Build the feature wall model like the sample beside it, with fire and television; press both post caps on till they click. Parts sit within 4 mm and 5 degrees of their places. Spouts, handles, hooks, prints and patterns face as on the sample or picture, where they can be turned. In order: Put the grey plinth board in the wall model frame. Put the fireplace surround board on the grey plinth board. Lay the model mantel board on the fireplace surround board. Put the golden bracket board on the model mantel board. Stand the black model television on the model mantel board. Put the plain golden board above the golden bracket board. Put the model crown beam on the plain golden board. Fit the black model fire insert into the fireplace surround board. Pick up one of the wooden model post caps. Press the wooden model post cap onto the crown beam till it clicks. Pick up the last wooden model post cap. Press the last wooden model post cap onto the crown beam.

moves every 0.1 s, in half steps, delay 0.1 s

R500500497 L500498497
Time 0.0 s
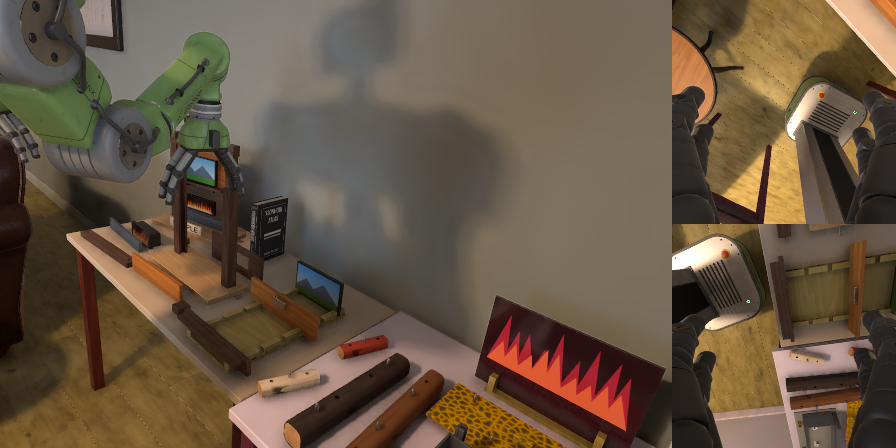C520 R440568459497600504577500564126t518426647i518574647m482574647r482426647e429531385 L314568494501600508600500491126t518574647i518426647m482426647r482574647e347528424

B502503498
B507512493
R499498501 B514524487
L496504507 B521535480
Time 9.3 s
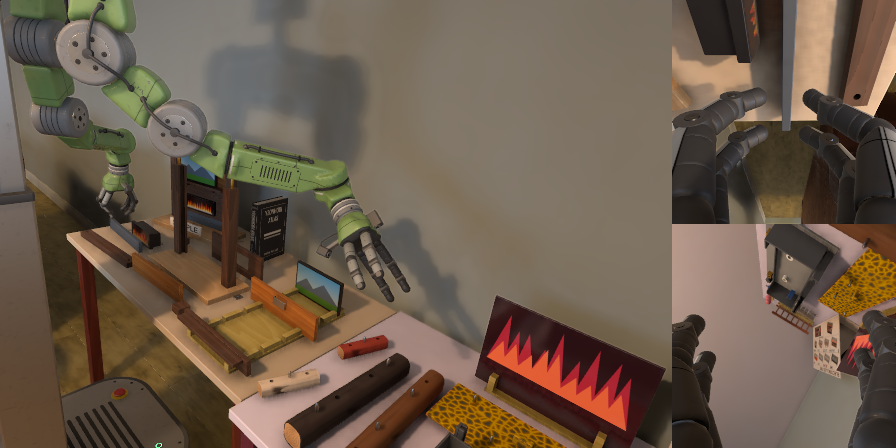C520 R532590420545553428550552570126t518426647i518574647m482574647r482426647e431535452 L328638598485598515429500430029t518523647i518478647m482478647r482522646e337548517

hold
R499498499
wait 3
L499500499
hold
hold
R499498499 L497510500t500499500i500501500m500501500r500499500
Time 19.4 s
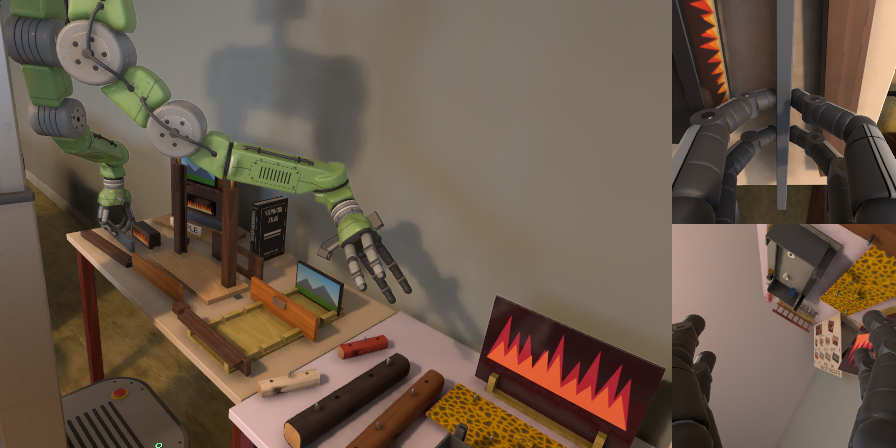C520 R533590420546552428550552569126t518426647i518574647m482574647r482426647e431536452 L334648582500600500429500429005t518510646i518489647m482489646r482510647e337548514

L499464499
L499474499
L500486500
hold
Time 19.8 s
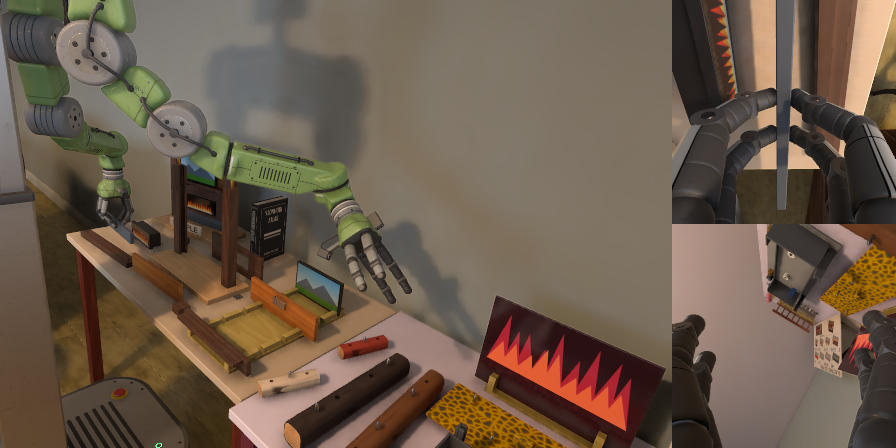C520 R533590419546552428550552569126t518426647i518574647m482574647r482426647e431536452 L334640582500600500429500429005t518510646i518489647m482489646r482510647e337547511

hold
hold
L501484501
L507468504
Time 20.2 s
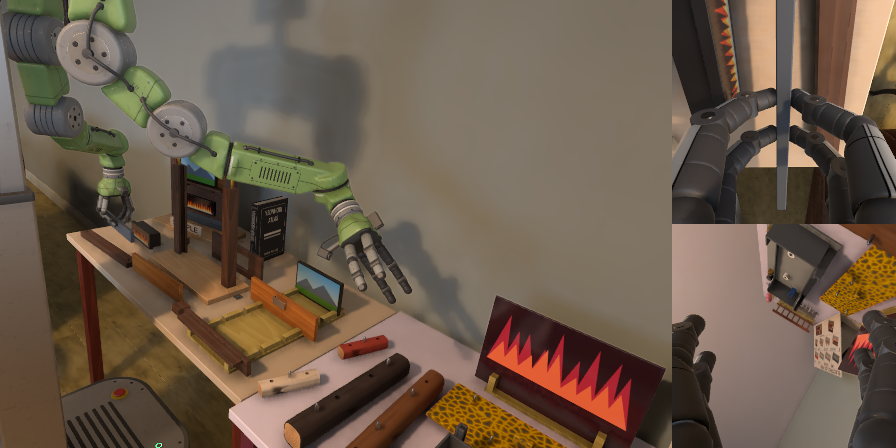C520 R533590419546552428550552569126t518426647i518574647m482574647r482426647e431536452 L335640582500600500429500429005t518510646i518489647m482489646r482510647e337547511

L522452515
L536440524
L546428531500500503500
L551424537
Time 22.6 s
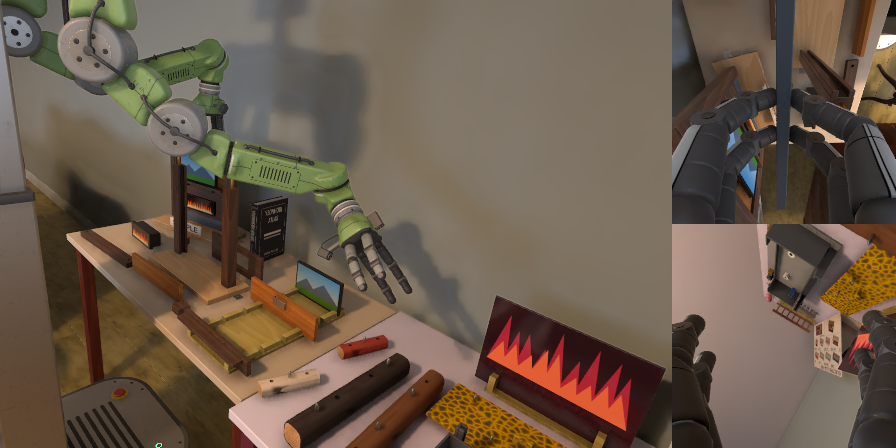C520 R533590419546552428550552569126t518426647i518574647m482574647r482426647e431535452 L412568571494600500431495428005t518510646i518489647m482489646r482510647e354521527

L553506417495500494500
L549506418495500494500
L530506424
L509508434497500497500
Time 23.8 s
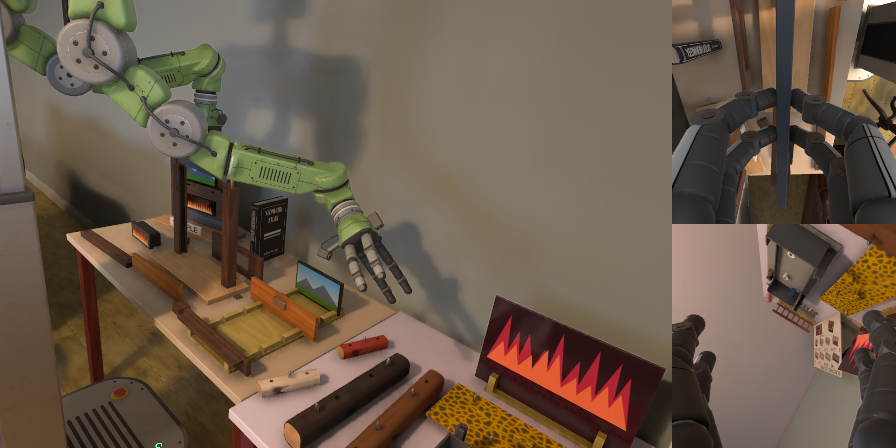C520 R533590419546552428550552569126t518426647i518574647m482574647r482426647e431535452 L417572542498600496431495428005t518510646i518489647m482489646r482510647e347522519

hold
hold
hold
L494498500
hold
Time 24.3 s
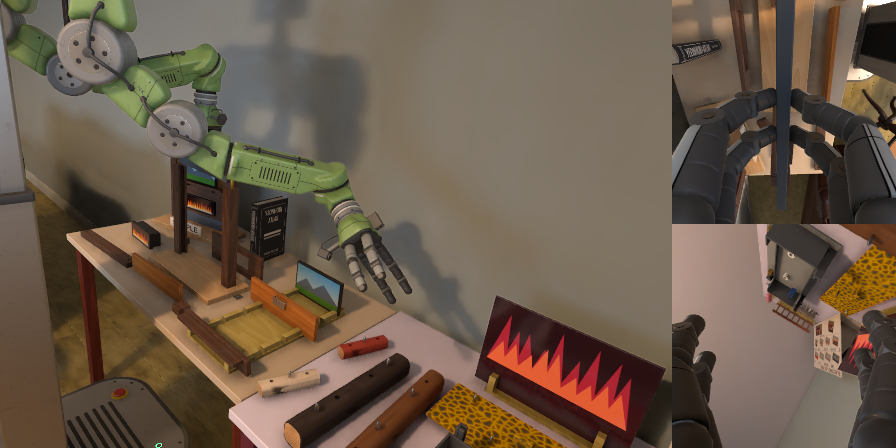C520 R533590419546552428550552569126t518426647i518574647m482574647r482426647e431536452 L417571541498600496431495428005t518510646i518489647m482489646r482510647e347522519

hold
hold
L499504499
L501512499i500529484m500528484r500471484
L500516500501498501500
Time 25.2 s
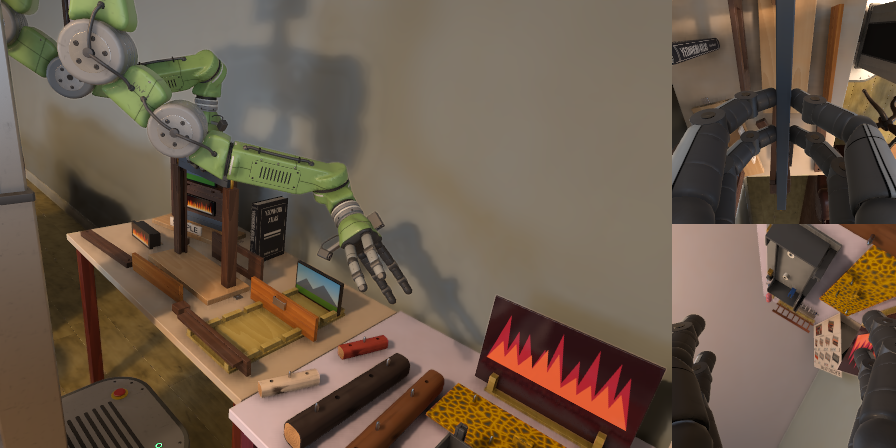C520 R533590419546552428550552569126t518426647i518574647m482574647r482426647e431535452 L417575541497600496432496427005t518510646i518489647m482489646r482510646e346524518

L496502498
hold
hold
L497512500
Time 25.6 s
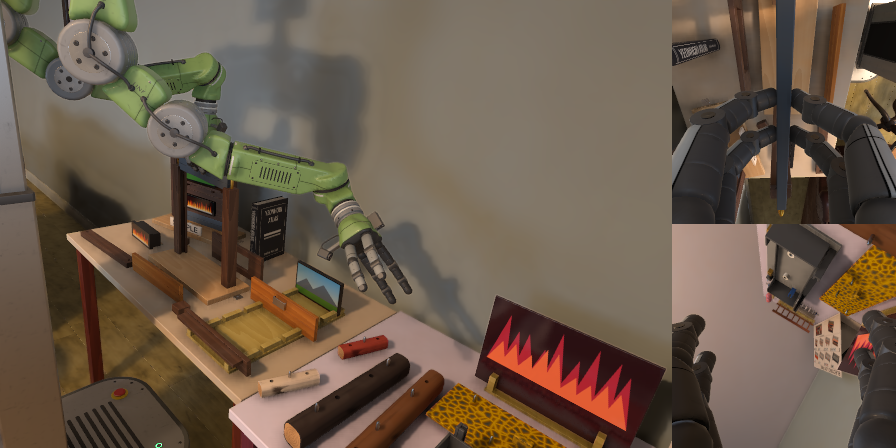C520 R533590419546552428550552569126t518426647i518574647m482574647r482426647e431536452 L417577541498600497431496427005t518510646i518489647m482489646r482510647e346525518

L497528500
L496548498
L496566498
L497580500
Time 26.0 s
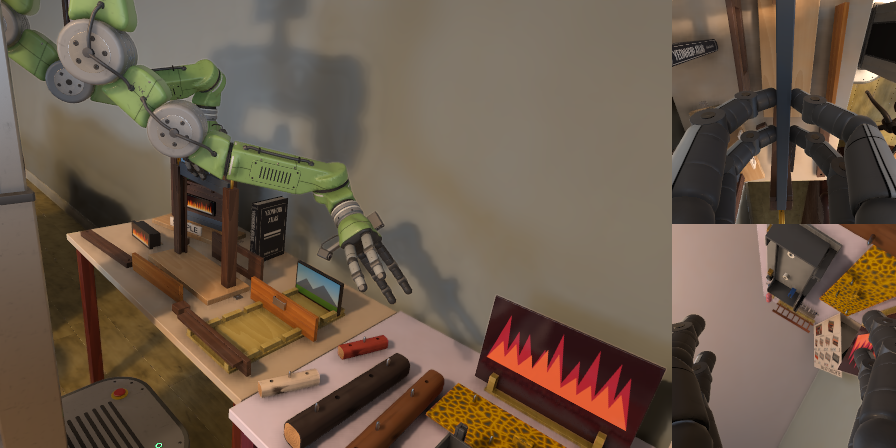C520 R533590419546552428550552570126t518426647i518574647m482574647r482426647e431536452 L417583541498600497431496427005t518510646i518489647m482489646r482510647e346527518

L496586498
L496586498
L496586498
L496588498
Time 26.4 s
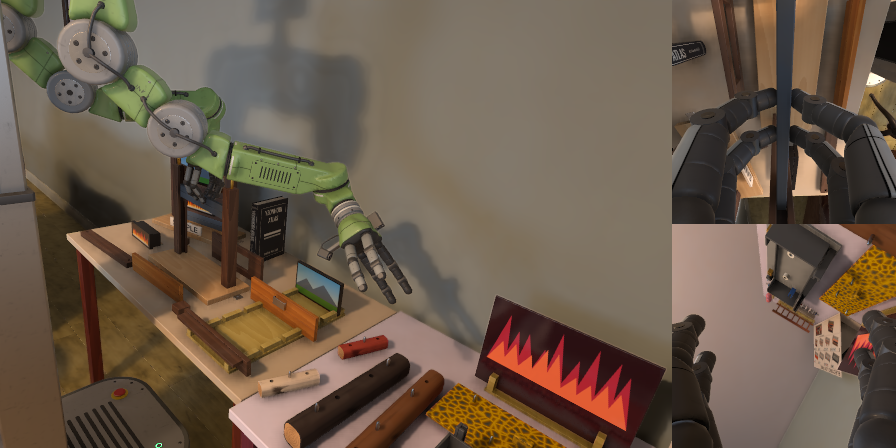C520 R533590419546552428550552570126t518426647i518574647m482574647r482426647e431536452 L417600541497600496431495427005t518510646i518489647m482489646r482510647e346533518

L496588498
L496588498
L496588498
L496588498
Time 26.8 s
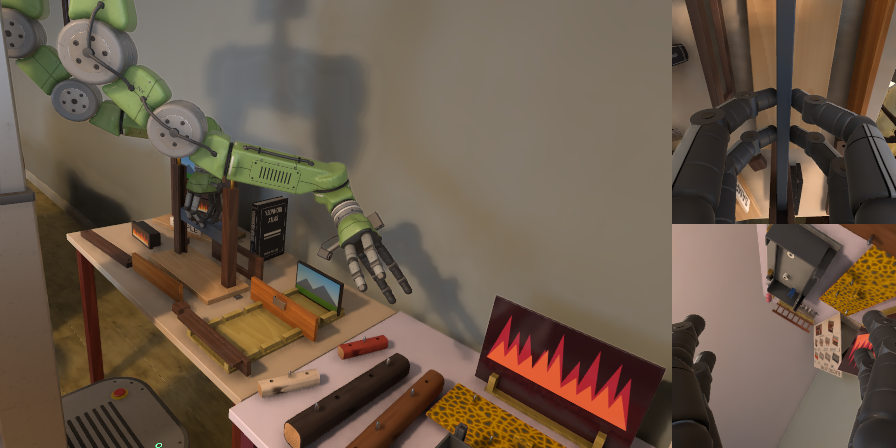C520 R533590419546552428550552570126t518426647i518574647m482574647r482426647e431536452 L417621541497600496431495427005t518510646i518489647m482489646r482510647e349538519

L496584498
L494574500
L494560500
L496546498
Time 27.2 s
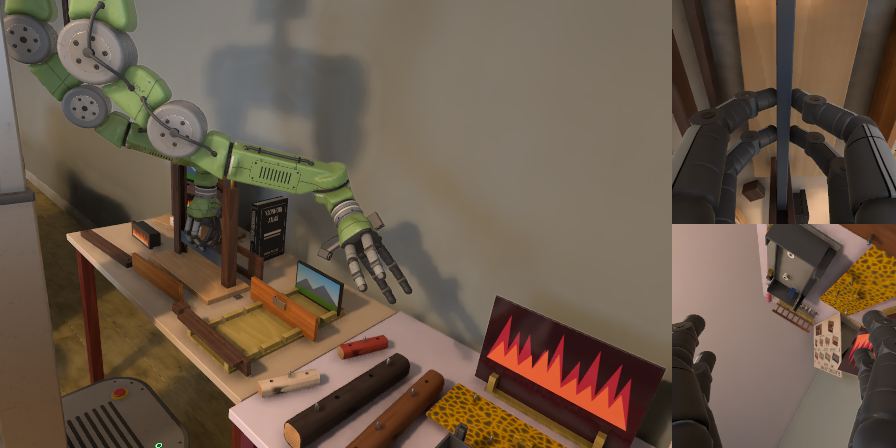C520 R533590419546552428550552570126t518426647i518574647m482574647r482426647e431536452 L417637541497600496431495427005t518510646i518489647m482489646r482510647e353541521

L496532498
L496524498
L496520498
hold
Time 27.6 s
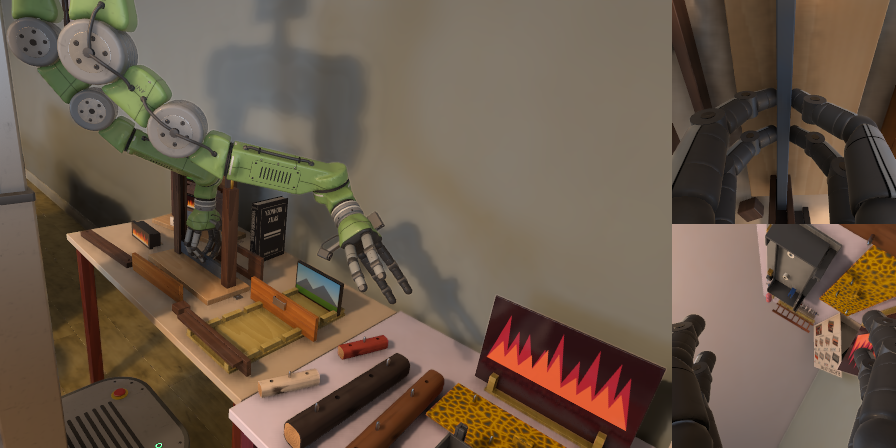C520 R533590419546552428550552570126t518426647i518574647m482574647r482426647e431536452 L417644541498600497431496427005t518510646i518489647m482489646r482510647e356542522

hold
hold
L497502500t500485493i500523489m500522489r500478489
Lt500495498i500508497m500508497r500492497
Lt500501500i500499500m500499500r500501500
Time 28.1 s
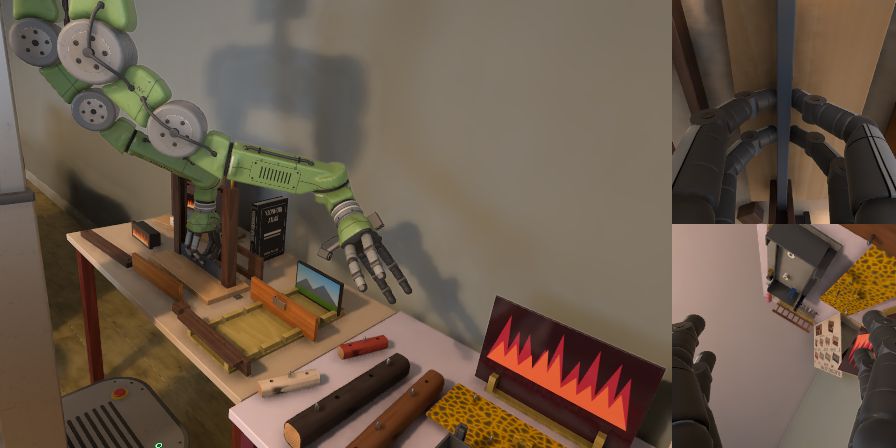C520 R533590419546552428550552569126t518426647i518574647m482574647r482426647e431535452 L417646541498600497431496427005t518510646i518489647m482489646r482510647e356542522

Lt500501500i500499500m500499500r500501500
Lt500501500i500499500m500499500r500501500
Lt500502500i500498500m500498500r500502500
Lt500504500i500496500m500496500r500504500
hold
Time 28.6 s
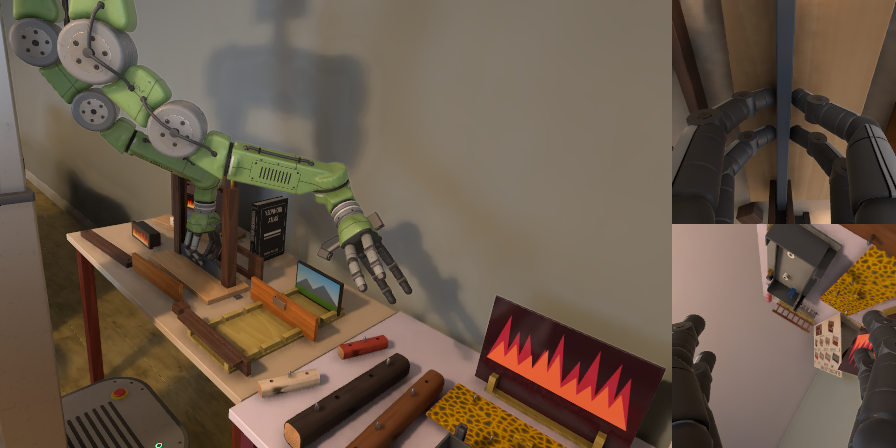C520 R533590419546552428550552569126t518426647i518574647m482574647r482426647e431536452 L417646541498600497431496427010t518512647i518486647m482486646r482513647e357542522

hold
Li500500499m500501500
L499496499t500502500i500499500m500499500r500503500
L499486499t500505500i500496500m500496500r500506500
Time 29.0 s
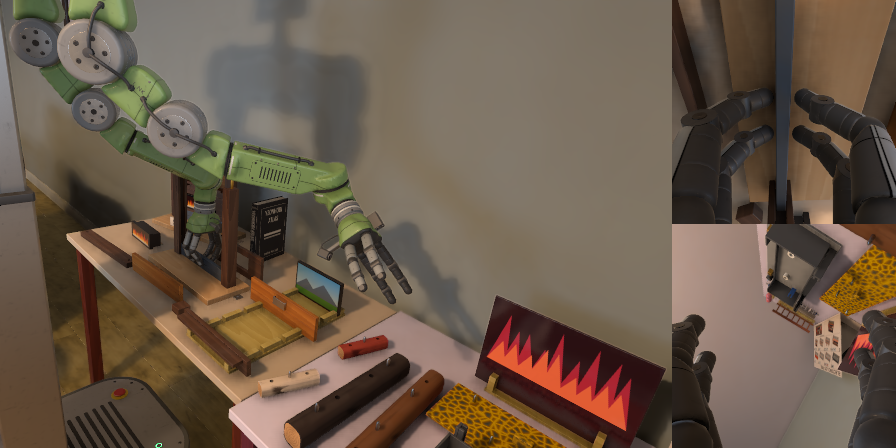C520 R533590419546552428550552569126t518426647i518574647m482574647r482426647e431536452 L417646541498600497431496427017t518516647i518483646m482484646r482516647e357542522

L497476500t500505500m500495500e489502497
L497466500e483502494
L499458501i500498500e483500494
L497464500
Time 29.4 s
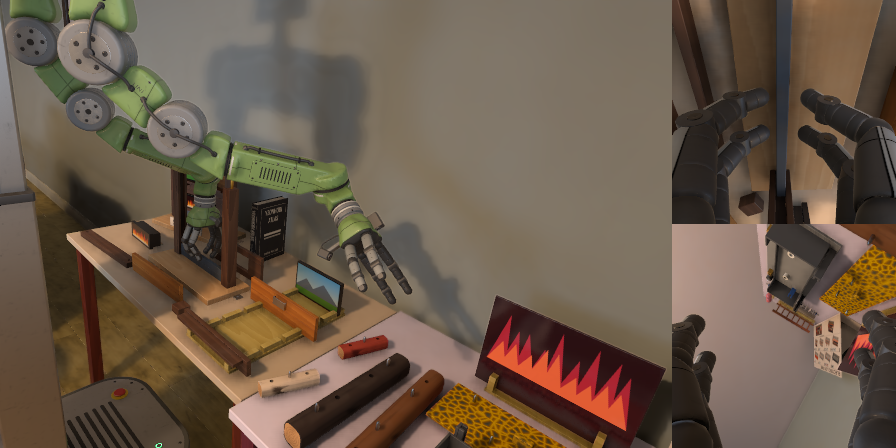C520 R533590419546552428550552569126t518426647i518574647m482574647r482426647e431536452 L417640541498600497431496427026t518521647i518479647m482479646r482522647e354542521

L499476501
R497498500 L500488500
hold
hold
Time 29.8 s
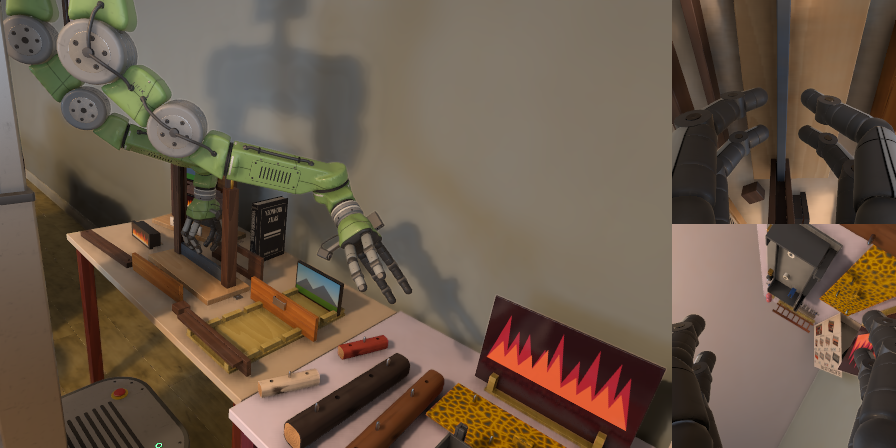C520 R533590419546552428550552569126t518426647i518574647m482574647r482426647e431535452 L417636541498600497431496427027t518521647i518478647m482479646r482522647e352542520

L497500500
L497498500
L507492504499500496500
L518484510497500491500
L535472519496498487500
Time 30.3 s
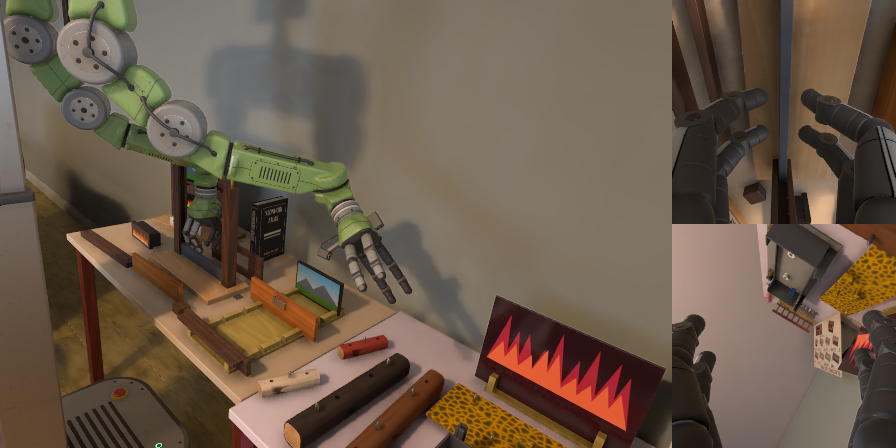C520 R533590419546552428550552569126t518426647i518574647m482574647r482426647e431535452 L418635542500600496431497427027t518521647i518478647m482479646r482522647e352542520

L549462525496498482500
L561454530496498479500
L566452532495498477500
L559468530495498477500
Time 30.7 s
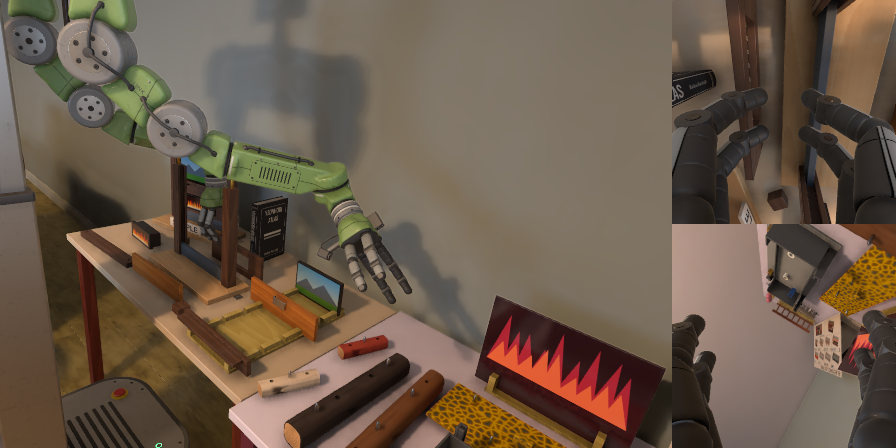C520 R533590419546552428550552569126t518426647i518574647m482574647r482426647e431535452 L430627547513599493432503426027t518521647i518478647m482479646r482522647e354540522

L545490524496500482500
L525508515499500490500
L508516506
L499514499
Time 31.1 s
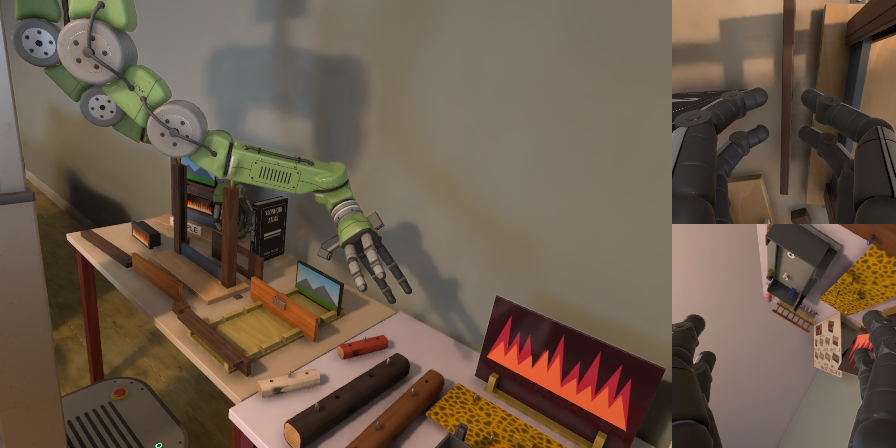C520 R533590419546552428550552569126t518426647i518574647m482574647r482426647e431535452 L439626551523597490433508426027t518521647i518478647m482479646r482522647e359540526

hold
hold
hold
L497508500499500499500t500499500i500501500m500501500r500499499
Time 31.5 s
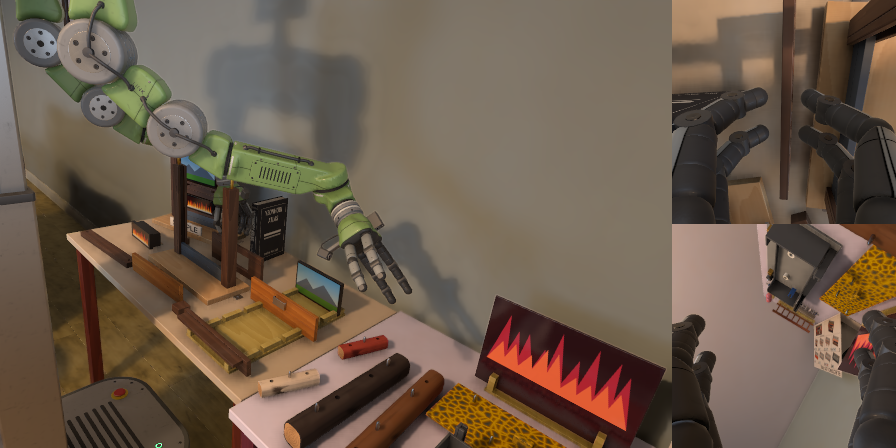C520 R533590419546552428550552569126t518426647i518574647m482574647r482426647e431535452 L439627551523597491433509426027t518521647i518478647m482479646r482522647e359540526

L497518500
L499526501r500499500
L499530501
L497530500500500497500
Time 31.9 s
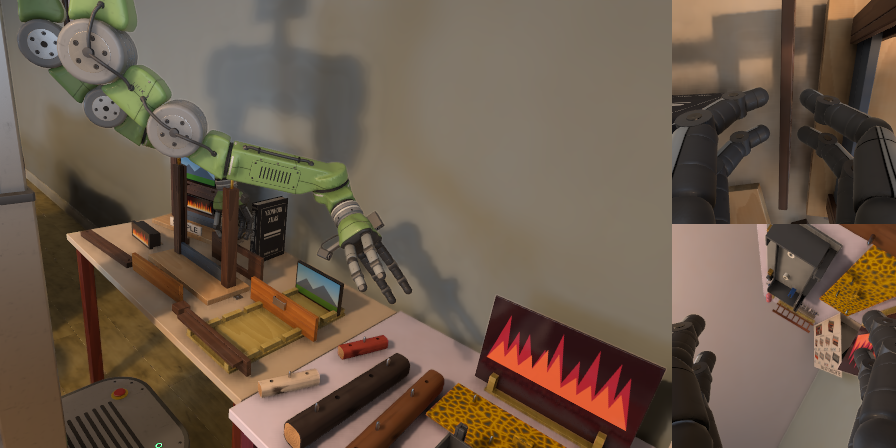C520 R533590419546552428550552569126t518426647i518574647m482574647r482426647e431535452 L439631551523597490433508426025t518520647i518479647m482479646r482521647e360540526

L499528501
L497524500
L499514501
L497508500
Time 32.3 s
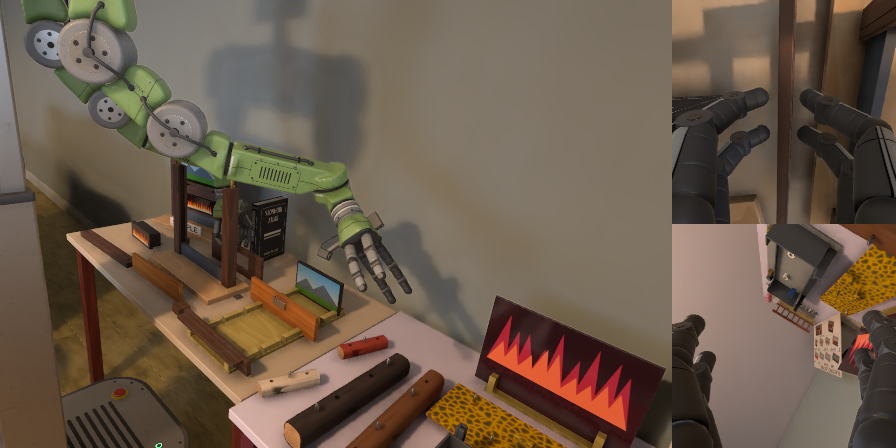C520 R533590419546552428550552570126t518426647i518574647m482574647r482426647e431535452 L439637551524596490433509426025t518520647i518479647m482480646r482521647e362541528

hold
hold
Lt500497500i500503500m500502500r500497500
Lt500495500i500505500m500505500r500494500
Lt500495500i500505500
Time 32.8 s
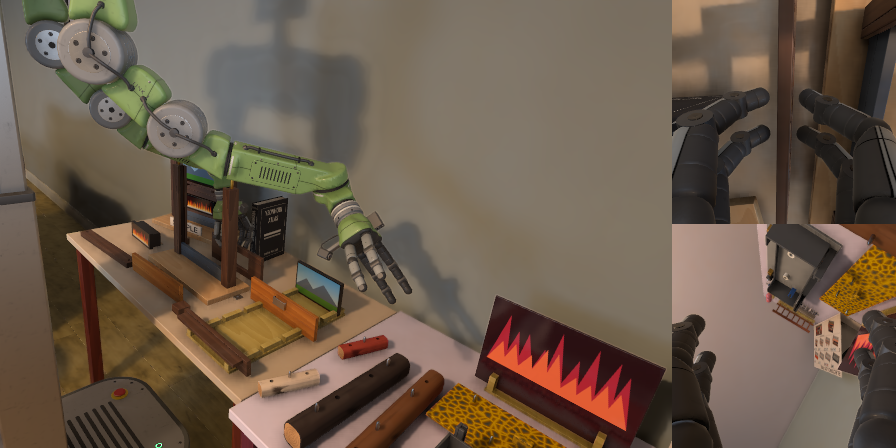C520 R533590419546552428550552569126t518426647i518574647m482574647r482426647e431535452 L439638552525596490433509426022t518519647i518481647m482480646r482519647e363541528

Lt500495500i500505500m500505500r500494500
Lt500495500i500505500m500505500r500494500
Lt500495500i500505500m500505500r500494500
Lt500495500i500506500m500505500r500494500
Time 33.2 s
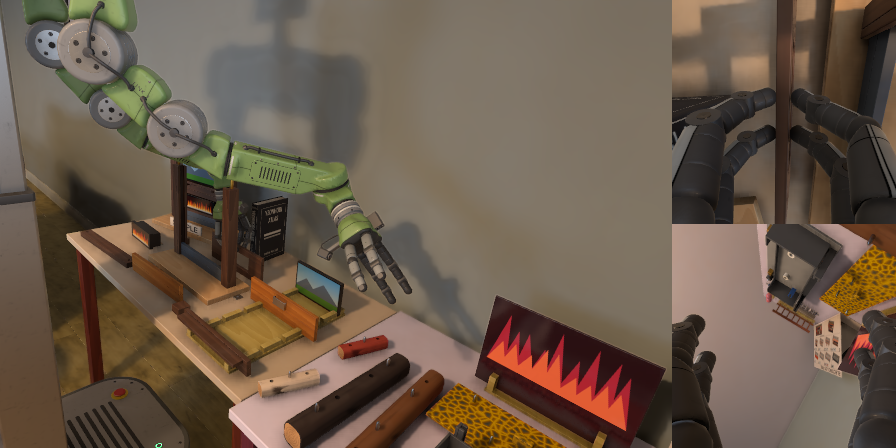C520 R533590419546552428550552569126t518426647i518574647m482574647r482426647e431535452 L439638552525596490433509426010t518512647i518486647m482486647r482513647e363541528

Lt500499500i500502499m500501500r500497499
Lt500491495i500514493m500513494r500486493
Lt500483491i500526486m500525487r500475486
Lt500478487i500532481m500532481r500468480
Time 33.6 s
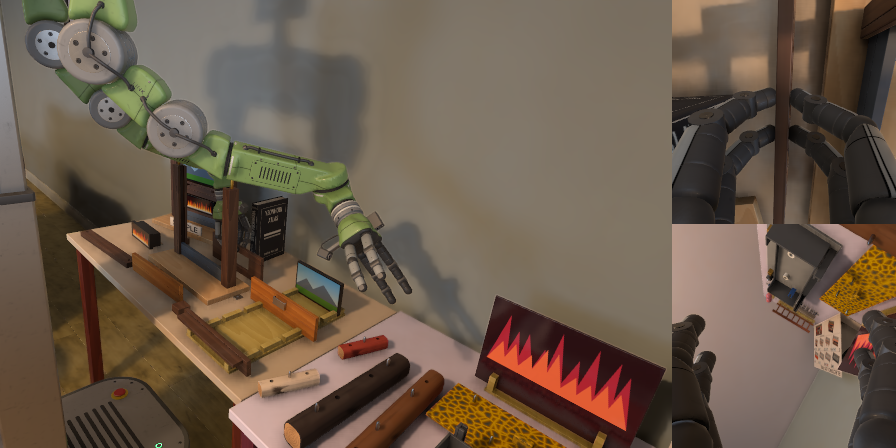C520 R533590419546552428550552569126t518426647i518574647m482574647r482426647e431535452 L439638551525596490433509426006t518510647i518488646m482488646r482510647e363541528

Lm500531482r500469481
Li500531482
Lt500479489
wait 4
L500496500
hold
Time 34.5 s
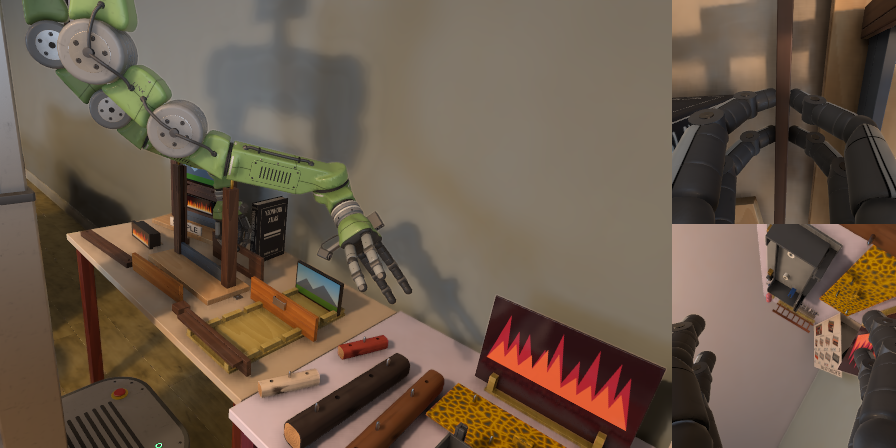C520 R533590419546552428550552569126t518426647i518574647m482574647r482426647e431535452 L439638552525596490433509426005t518509646i518488646m482489646r482510646e363541528

hold
hold
L497488500
L497476500
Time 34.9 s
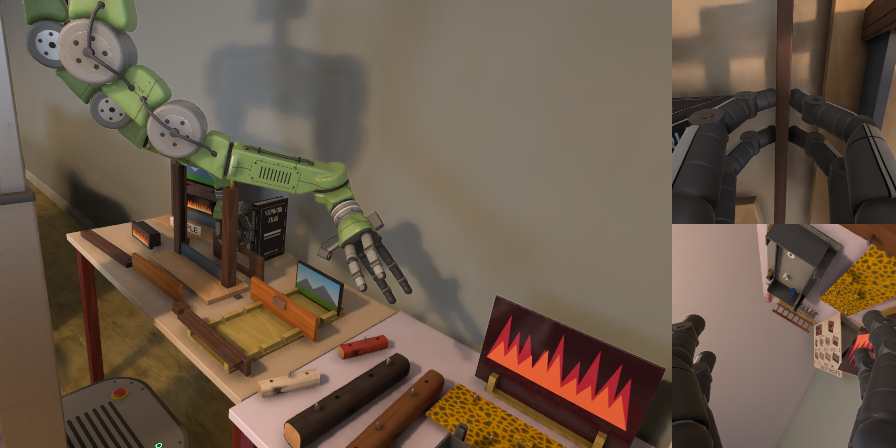C520 R533590419546552428550552569126t518426647i518574647m482574647r482426647e431535452 L440637552525596490433509426005t518509646i518488646m482489646r482510646e363541528

L497464500
L497458500
L499462501
L500472500
